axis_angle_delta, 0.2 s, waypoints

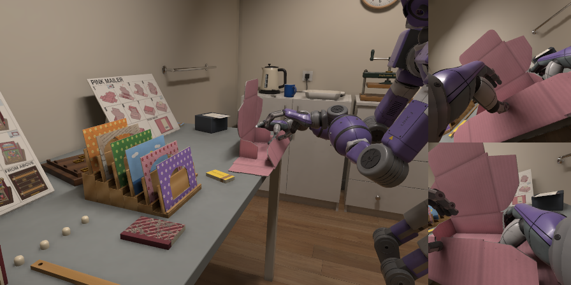R 606 -105 819, 29 77 -57, 93 -7 37, 67, tips 28 11 124, 20 95 125, 4 91 125, -13 87 122. L 544 -25 878, 69 1 -72, -72 -2 -69, 51, tips 16 -16 124, 21 -82 125, 4 -82 125, -13 -83 121. Base. Camera 400 1109 1146, 31 -91 -27, -95 -32 0

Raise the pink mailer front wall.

right position: -0.1 0.1 -0.9; rotation: -0.81 0.03 0.58 1.2; gripper: 7.5; thumb: -1.2 -0.8 0.0; index: 0.0 -0.2 0.0; middle: 0.0 0.0 0.0; ring: 0.0 0.0 0.0
left position: -2.5 0.2 0.1; rotation: 0.19 -0.80 0.56 0.1; gripper: 4.5; thumb: 0.1 -0.5 0.0; index: 0.0 0.1 0.0; middle: 0.0 -0.1 0.0; ring: 0.0 -0.1 0.0
base: 0.0 0.0 0.0
